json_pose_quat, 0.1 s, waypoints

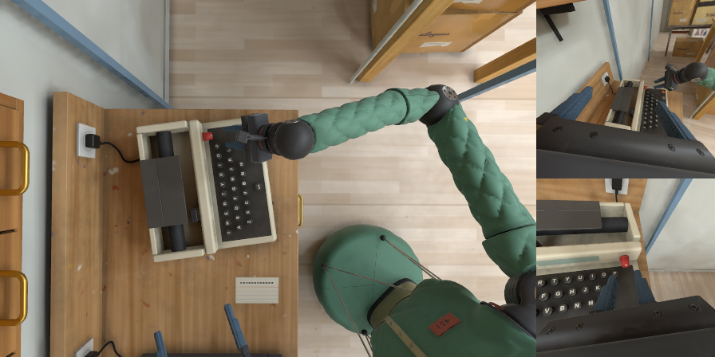R 856 5 131, 60 44 -67, 75 -60 29, 30. L 619 280 428, 86 -32 -41, -46 -83 -32, 110. Camera 707 24 1031, 0 -1 -100, -70 -71 1
{"right": {"position": [0.856, 0.005, 0.131], "rotation": [0.049, -0.795, -0.447, -0.406], "gripper": 0.030}, "left": {"position": [0.619, 0.280, 0.428], "rotation": [0.002, -0.787, 0.293, -0.543], "gripper": 0.110}}

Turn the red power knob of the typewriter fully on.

{"right": {"position": [0.859, 0.009, 0.126], "rotation": [0.045, -0.793, -0.455, -0.402]}, "left": {"rotation": [0.002, -0.786, 0.294, -0.543]}}
